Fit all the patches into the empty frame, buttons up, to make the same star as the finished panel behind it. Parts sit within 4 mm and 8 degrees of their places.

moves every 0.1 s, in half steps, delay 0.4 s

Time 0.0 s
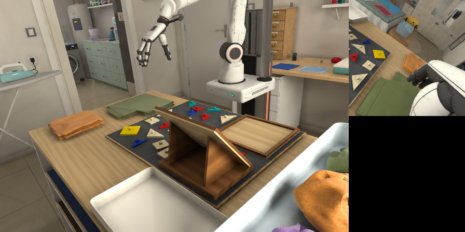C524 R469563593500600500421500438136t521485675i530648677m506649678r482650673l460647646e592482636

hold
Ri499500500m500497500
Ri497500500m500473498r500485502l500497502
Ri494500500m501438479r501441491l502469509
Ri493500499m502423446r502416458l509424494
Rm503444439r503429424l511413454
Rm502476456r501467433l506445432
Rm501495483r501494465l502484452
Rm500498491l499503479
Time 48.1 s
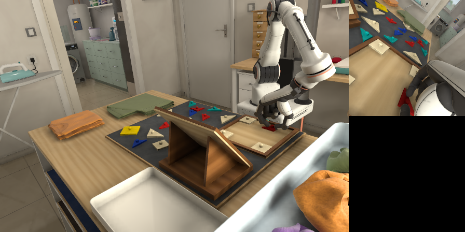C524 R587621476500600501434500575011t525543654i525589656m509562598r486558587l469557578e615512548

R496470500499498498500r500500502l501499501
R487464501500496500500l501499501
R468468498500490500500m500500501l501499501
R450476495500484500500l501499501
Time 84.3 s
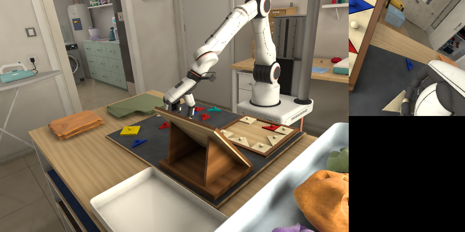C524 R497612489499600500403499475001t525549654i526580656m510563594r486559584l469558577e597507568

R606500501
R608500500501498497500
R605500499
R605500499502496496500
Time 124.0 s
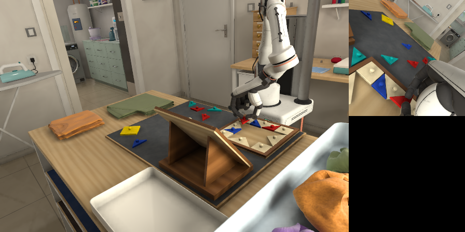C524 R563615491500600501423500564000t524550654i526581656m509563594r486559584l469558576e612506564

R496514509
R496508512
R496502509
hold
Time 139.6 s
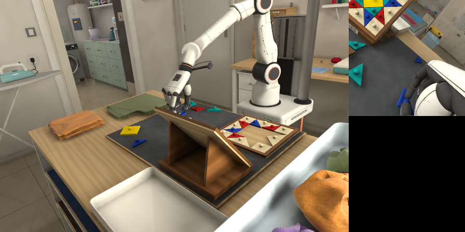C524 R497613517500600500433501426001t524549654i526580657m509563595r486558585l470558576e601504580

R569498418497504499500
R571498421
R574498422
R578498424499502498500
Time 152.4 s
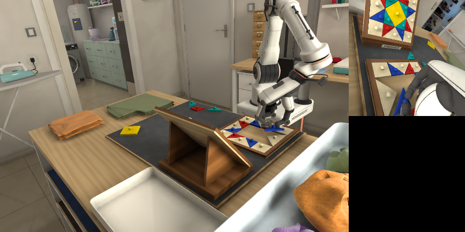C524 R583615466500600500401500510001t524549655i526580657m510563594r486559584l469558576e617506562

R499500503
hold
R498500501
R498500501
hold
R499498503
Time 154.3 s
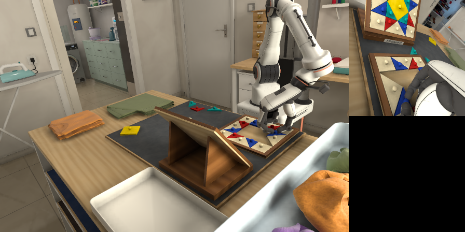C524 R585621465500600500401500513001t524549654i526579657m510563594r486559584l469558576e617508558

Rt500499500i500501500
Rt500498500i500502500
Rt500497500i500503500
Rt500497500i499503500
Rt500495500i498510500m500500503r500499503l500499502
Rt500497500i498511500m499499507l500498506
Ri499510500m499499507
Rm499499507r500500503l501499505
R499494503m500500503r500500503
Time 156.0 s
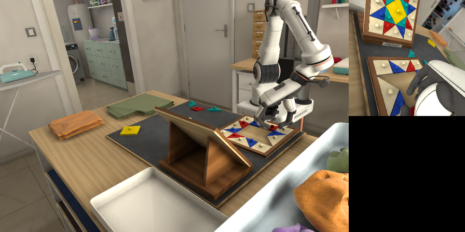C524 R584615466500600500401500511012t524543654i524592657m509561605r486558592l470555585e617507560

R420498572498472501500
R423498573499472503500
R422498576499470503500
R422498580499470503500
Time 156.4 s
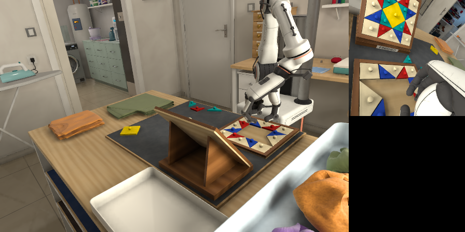C524 R572612476501600500400501496012t524543654i524591657m509561605r486557594l470555585e615504573

R427498580499472503500
R434498576499474503500
R442498570501476502500
R447500567501478502500
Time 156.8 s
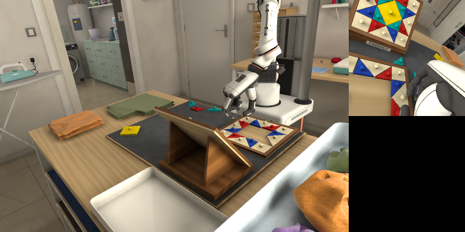C524 R555612492501600500404501473012t524543654i524591657m509562605r486557594l470555585e618503591

R454500559499480503500
R459498551499484503500
R464498548501486502500
R466500549501484502500
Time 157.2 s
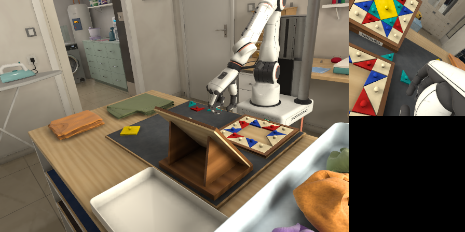C524 R542612507502600500411502455012t524543654i524591657m509562605r486557594l470555585e626505600

R466500549501484502500
R466498549501484502500
R466498549501484502500
R466500551503484501500
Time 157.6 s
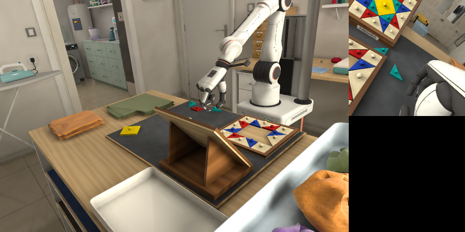C524 R534612518501600500417501444012t524543654i524591657m509562605r486557594l470555585e632505599

R464502557502482499500
R463500562500480500500
R463506562501480502500
R465518559501480502500
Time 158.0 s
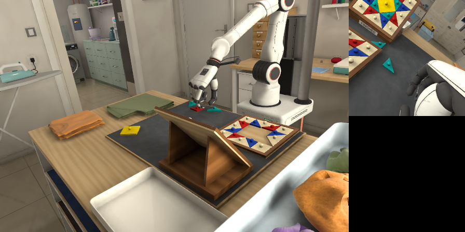C524 R526612529501600500425500434012t524543654i524591657m509562605r486557594l470555585e633505595

R474526549502484499500
R483526534502490499500
R492520517
hold
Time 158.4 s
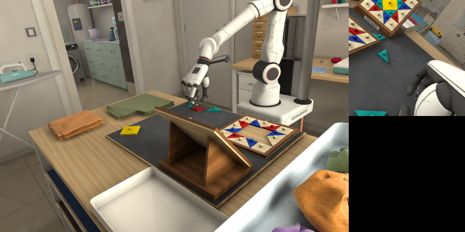C524 R519613541500600500435500424012t524543654i524591657m509562605r486557594l470555585e628504589

R501500502501500502500
hold
hold
R502508499t501504500i501495500
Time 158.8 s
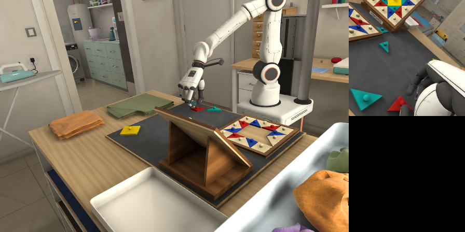C524 R516618548501600500440501420012t524543654i524591657m509562605r486557594l470555585e620503587

R502518499
R500520500t500504500i500495500
R500514500t500503500i500495500
R500508500i501495500
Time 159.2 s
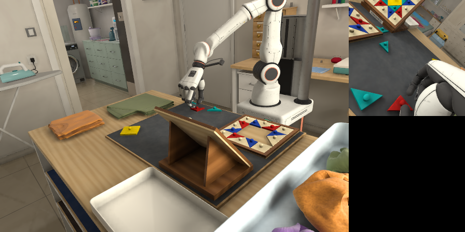C524 R516618548500600500440500420012t524543654i525591657m509562605r486557594l470555585e620503587

R500502500501500502500t500502500i501495500
Rt500498500i501495500
Ri500495500
Rt500500499i500499500
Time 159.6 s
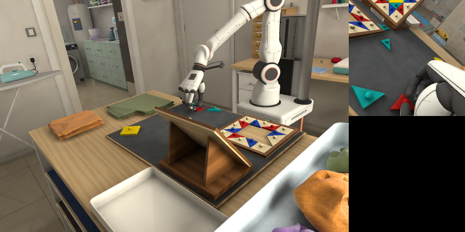C524 R516622547501600500440501420004t524548655i525585657m509562605r486557594l470555585e618503586

Rt500504499i500498498m500500498r500500498l500500498
Rm500499495r500500496l501500496
Rt500504499i500497498r500500496
Rm500500495r500500496l501501496
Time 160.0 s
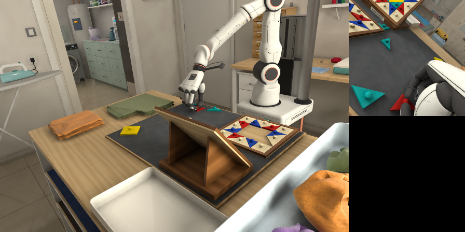C524 R516622547500600501440501420003t524546655i526579657m509562605r486557594l470555585e618503586

R502500499m500500495r500500496l501501496
Rr500501496
Rm500500496r500501497l500501497
hold
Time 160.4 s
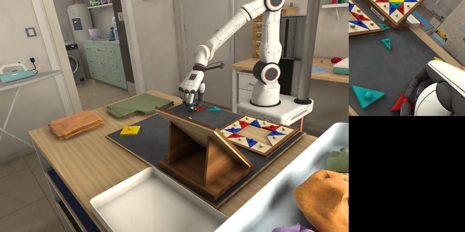C524 R516622547500600501440501420000t524549654i526579656m509561601r486557590l470555581e618503586

Rm500501498r499502498
R501494502
R501486502
R502476499
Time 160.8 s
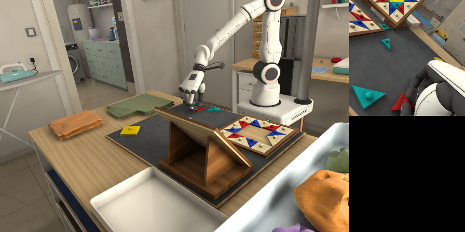C524 R516622547500600501440501420000t524549654i526579656m509562595r486557585l470557577e618503586

R504470495500502500500
R508466483500508500500
R517466471500514500500
R524474459500520500500
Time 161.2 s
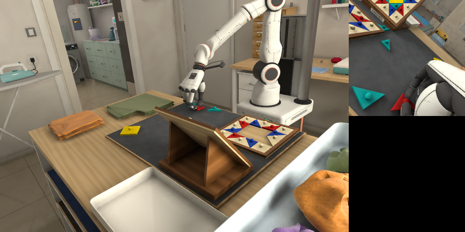C524 R516620547500600501440500420001t524549654i526579656m509562594r486559584l469557576e619503587

R529488452500522500500
R533498450499524498500
R531500451499522498500
R527498456498520501500
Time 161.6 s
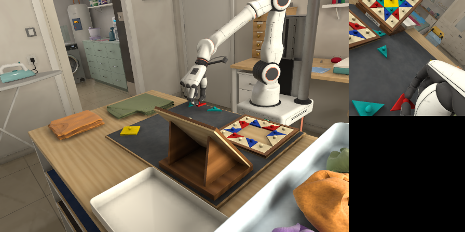C524 R518613543500600501434500425001t524549654i526579656m509562594r486559584l469557576e626504588

R526498458498520501500
R524498459497520499500
R524500459499520498500
R524500459500518500500
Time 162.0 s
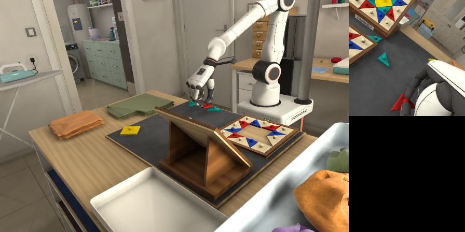C524 R525613532501600501423501437001t524549654i526579656m509562594r486559584l469557576e633505593

R526500458500518500500
R526500458499520498500
R529500452499522498500
R533500447500524500500
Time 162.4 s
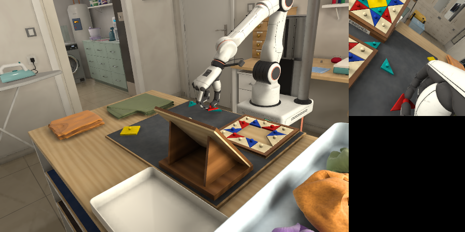C524 R530613523501600501414501449001t524549654i526579656m509562594r486559584l469557576e633505597

R535498441498528501500
R538498432498532501500
R542500427499534498500
R546500425499536498500
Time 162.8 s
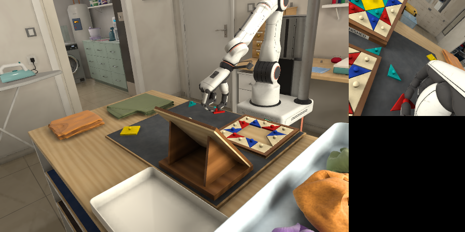C524 R536613513501600501407501463001t524549654i526579656m509562594r486559584l469557576e629505599

R546502425499536498500
R546502425501534497500
R544502426501534497500
R544500426501534497500
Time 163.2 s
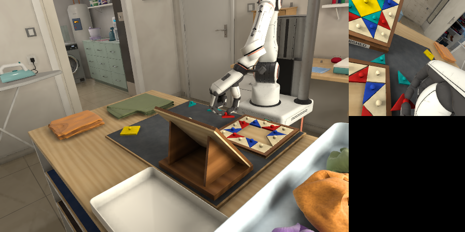C524 R545612498500600500401500486001t524549654i526579656m509562594r486559584l469557576e620503593

R544500426501534497500
R544500426498534497500
R546500425498534497500
R543500429501534497500
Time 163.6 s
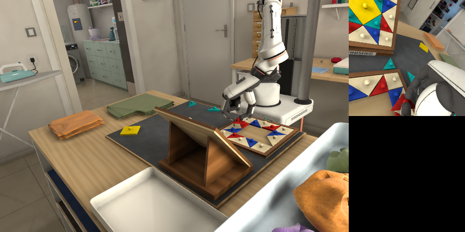C524 R554613482499600500401499513001t524549654i526579656m509562594r486559584l469557576e613504575

R538504435501532497500
R532508448499526498500
R522510463498518497500
R513510478498510497500
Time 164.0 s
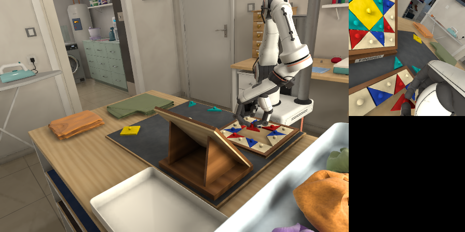C524 R564612465499600500408499539001t524549654i526579656m509562594r486559584l469557576e611509555

R505508490499504498500
hold
R501500502499500498500t501503499i500498500
R499498503
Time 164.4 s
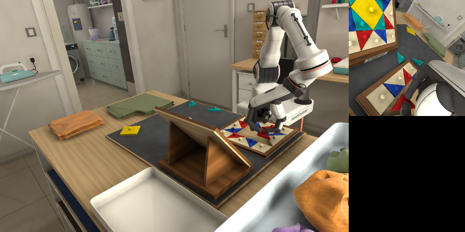C524 R571614454500600500416499555001t524549654i526579656m509562594r486559584l469557576e612517539

hold
hold
hold
R498496504
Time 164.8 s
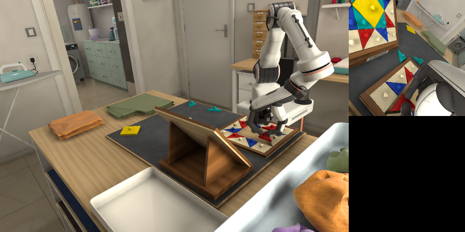C524 R571615453500600500417500556001t524549654i526580657m509562594r486559584l469557576e612518537

hold
hold
hold
R500508504
R499518505
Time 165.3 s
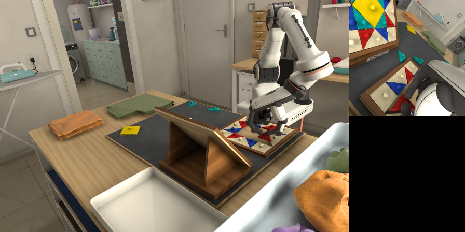C524 R571615454500600500417500556001t524549654i526580657m509562594r486559584l469557576e611518537

R498522504
R498520501
R502514496
R505508492
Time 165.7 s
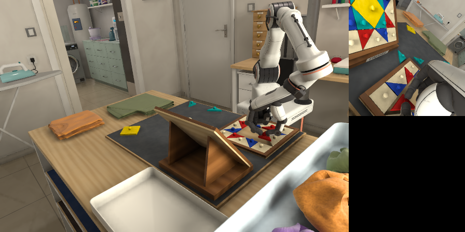C524 R571616454500600500417500556001t524549654i526580657m509562594r486559584l469557576e611518537

R504502495498498501500
hold
hold
R501500502t500502499i500498499
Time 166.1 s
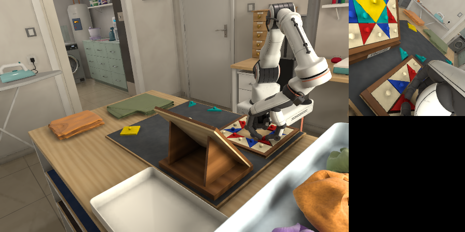C524 R571620454500600500417500556001t524549654i526580657m509562594r486559584l469557576e611519535

Rt500501500i500499500
R501498502t500499500i500501500
Rt500498500
Rt500498500i500502500
Rt500497500i499503500
Rt500495500i499508500m500500502r500500502l500500501
Ri499510500m500500503r500498504l501498503
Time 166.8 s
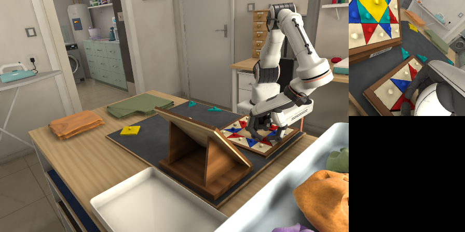C524 R571621453500600500417500555001t525549654i526580657m509562594r486559584l469557576e611519535

Rt500498500i499510500m500500503r500498507l501499506
Rm500500508r500499507l501499506
Ri500501500m500500508r500501504
R499490503i500497500r500500503l500500502
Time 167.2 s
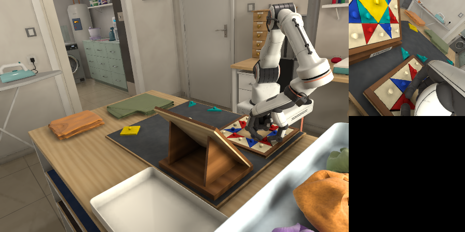C524 R571621453500600500417500555007t524545654i525584657m509562594r486559584l469557576e612519535

R499480503l500500501
R497468502500502500500m500500501
R493464504500504500500l501500501
R481468507500510500500i500499500
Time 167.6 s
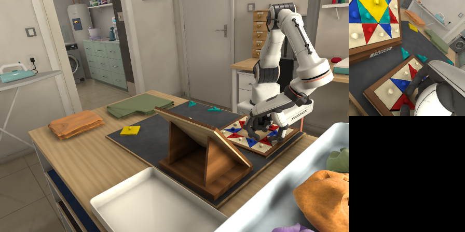C524 R571621453500600500417500555013t524543654i524593657m509562603r486557592l470556583e612519535

R467478511500518500500
R448488515500526500500
R436496518500532500500
R432498518500534500500
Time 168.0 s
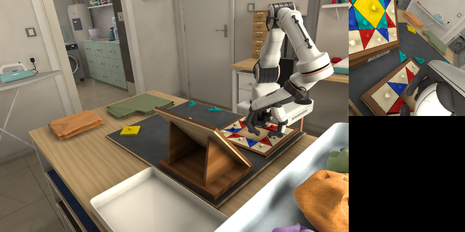C524 R571615453500600500417500556012t524543654i525591657m509562605r486557593l469556584e611518537

R433500520502534499500
R433498520500534500500
R433500520500534500500
R434498519501534502500
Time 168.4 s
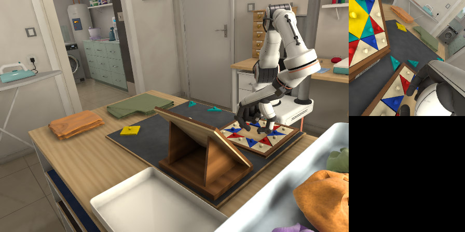C524 R561612455500600499429500570011t524543654i525590657m509562605r486557594l470556585e607520534

R430498519501534502500
R432500518500534500500
R434502519500534500500
R445510517500528500500
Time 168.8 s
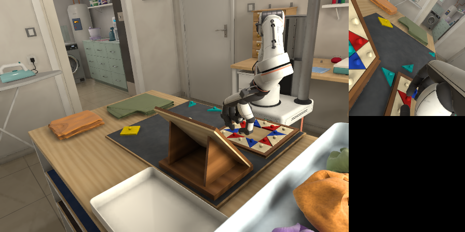C524 R546612459501600499449501586011t524543654i525590657m509562605r486557594l470556585e598525530

R457522514500522500500
R471526510501514502500
R484522505499508503500
R495510503
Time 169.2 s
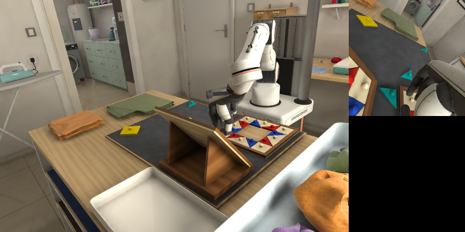C524 R531612463500600500474500596011t524543654i525590657m509562605r486557594l470556585e588533525

hold
hold
hold
R502506503t500502500i500497500
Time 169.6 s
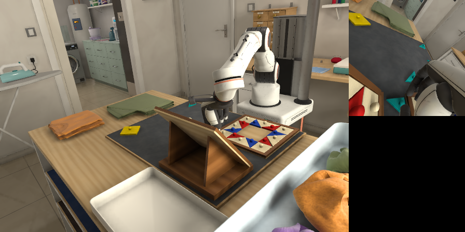C524 R524618465500600500486500599011t524543654i525590657m509562605r486557594l470556585e583539523

R502516503499500498500t500504500i501495500
R501518502i501495500
R499512503t500503500i501495500
R501506502500500500500t500503500i500495500
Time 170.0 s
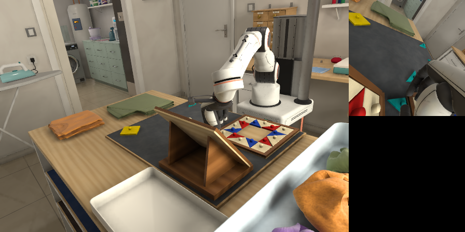C524 R524618465499600500486500599011t524543654i525590657m509562605r486557594l470556585e583539523

Ri500495500
Rt500503500i500495500
Rt500503500i500499500
Rt500501499i500498498r500500499l500500499
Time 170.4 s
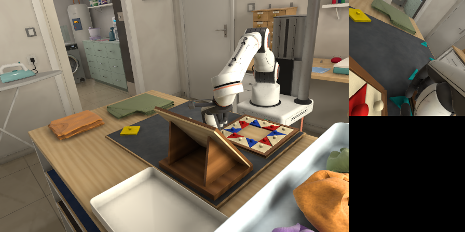C524 R524622465500600500486500599004t524547654i526584657m509562605r486557594l470556585e583539523

Ri501497498m500500496r500500496l500500496
Rt500501499l501500496
R501488502t500503499i500496499m500500495r500500496l501501496
R502478503i500497499m500500495r500500496l501501496
R502470503500498500500r500501496
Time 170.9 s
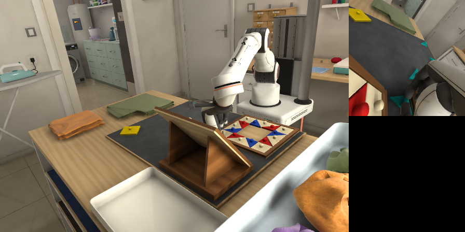C524 R524622465500600500486500599001t524550655i526581657m509562605r486557594l470556584e583540523

R502466503500494500500m500500496r500501497l500501497
R508464505500488500500
R513468506500482500500t501503499m500500497r500502498
R520480509500472500500
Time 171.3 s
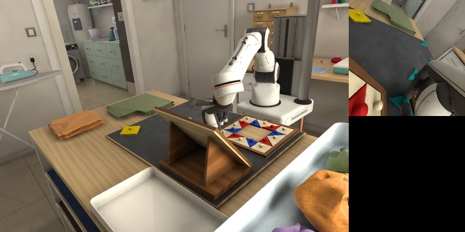C524 R525620465500600500486500599001t524549654i526580657m509562599r486557588l470557579e583539523

R524492509500466500500
R527498509501464502500
R527498509501462502500
R528498511500460500500
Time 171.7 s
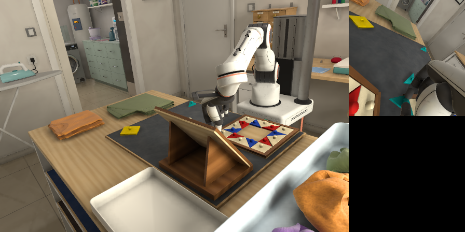C524 R526613465501600500477500597001t524549654i526580657m509562595r486558585l470558577e585535525

R528496511498462501500
R527498509498462501500
R527498509500462500500
R525498510500462500500
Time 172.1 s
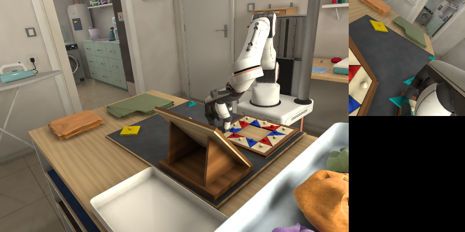C524 R531613467500600501452500587001t524549654i526580657m510562594r486559584l470558576e593525532

R526496512500462500500
R528496511500464500500
R527496509500464500500
R525498510500462500500
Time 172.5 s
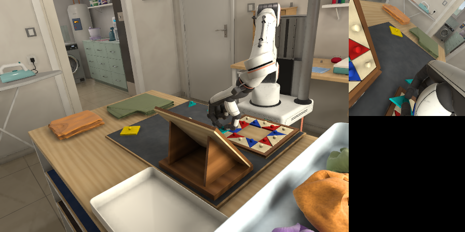C524 R537613468500600500428500570001t524549654i526580657m510562594r486559584l470558576e599517541

R525496510497462499500
R528496511497462499500
R526496512500462500500
R525498510500462500500
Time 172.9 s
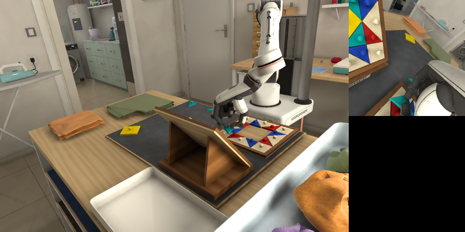C524 R543613470500600501412500547001t524549654i526580657m510562594r486559584l470558576e605511550

R524500509500464500500
R522502510499470498500
R517506508497476499500
R510510505498484501500
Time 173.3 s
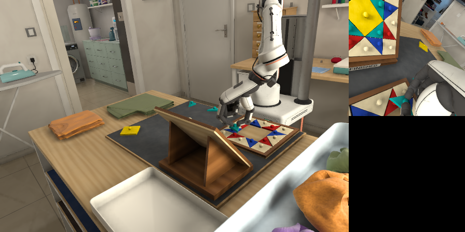C524 R548612472500600501402500519001t524549654i526580657m510562594r486559584l470558576e609507561

R507510503500490500500
hold
hold
hold
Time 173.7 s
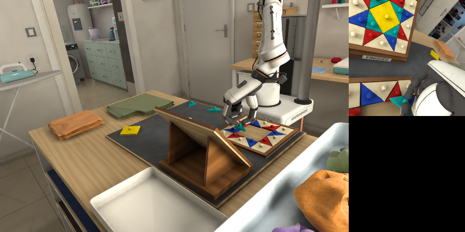C524 R553613473500600501400500496001t524549654i526580657m510562594r486559584l470558576e612505569

R499510503499508498500
R498520504497514499500
R499524503500510500500
R499518503
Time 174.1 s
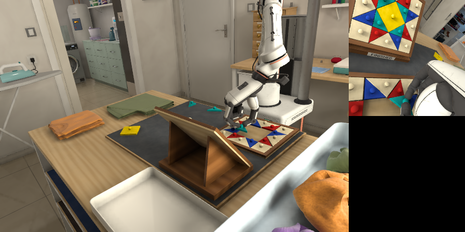C524 R554615473500600501400500491001t524549654i526580657m510562594r486559584l470558576e612505570

R496514500500500500500
R491510501
hold
R497500502
